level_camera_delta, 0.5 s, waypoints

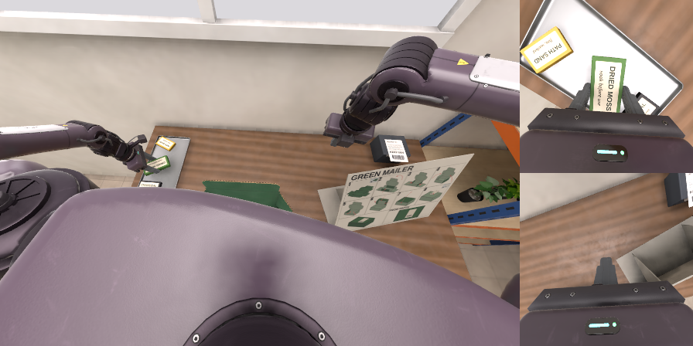R 238 459 315, 7 97 23, 96 0 -28, 0. L -470 692 352, 23 97 12, 45 0 -89, 56. Base. Camera 1558, 0 91 41, 100 0 0

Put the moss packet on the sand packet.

R500500501500500500501 L528494587500445499496 B500500500
